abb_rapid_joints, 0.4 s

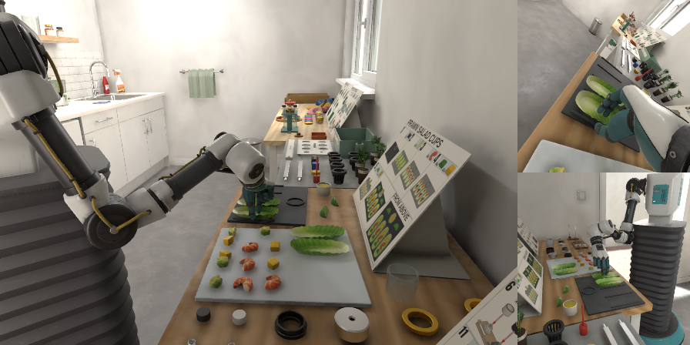R joints 16 2 102 30 -84 -40, 505 -148 30, 7 7 -99, 70 71 10, 18, tips 15 30 124, 23 63 126, 6 63 125, -10 40 63, -21 39 58. Torso joints 347. Base. Camera 60 -876 434, 51 80 -32, 84 -54 -2
MoveAbsJ [16.1,1.7,102.4,30.5,-84.0,-39.5], vmax, fine, tool0;
g_MoveTo 18.3;
Set_thumb [14.8,29.8,124.1];
Set_index [23.4,63.1,125.7];
Set_middle [6.2,63.1,125.0];
Set_ring [-9.8,39.8,63.3];
Set_little [-21.2,39.1,58.4];
Set_torso [346.7];
Set_base [0.0,0.0,0.0];

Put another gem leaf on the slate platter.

MoveAbsJ [19.3,5.1,102.7,33.9,-87.2,-37.7], vmax, fine, tool0;
g_MoveTo 18.5;
Set_thumb [14.8,29.2,124.2];
Set_index [23.4,63.5,125.7];
Set_middle [6.7,63.1,125.0];
Set_ring [-9.8,39.8,65.6];
Set_little [-21.3,39.1,59.4];
Set_base [-0.1,0.0,0.0];
